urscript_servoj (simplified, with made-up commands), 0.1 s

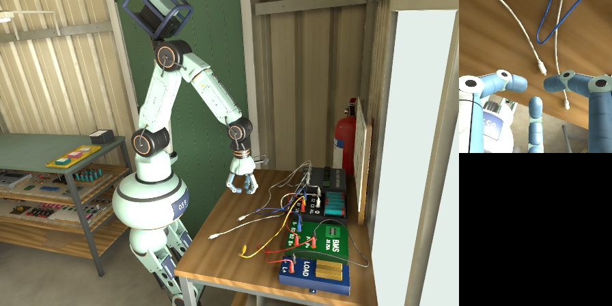R joints 7 17 122 1 36 84, 390 -46 115, -1 0 -100, -2 -100 0, 24, tips 0 -20 133, 17 10 132, -17 10 133. Torso joints 299. Base. Camera 714 -1019 711, -33 86 -39, 94 32 -9
servoj([0.1141, 0.2933, 2.1253, 0.0197, 0.6228, 1.4598])
rq_move(212)
set_thumb([0.000, -0.020, 0.133])
set_index([0.017, 0.010, 0.132])
set_middle([-0.017, 0.010, 0.133])
set_torso([0.299])
set_base([0.000, 0.000, 0.0000])

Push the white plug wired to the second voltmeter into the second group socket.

servoj([0.1196, 0.2971, 2.1448, 0.0231, 0.5994, 1.5386])
set_middle([-0.018, 0.011, 0.133])
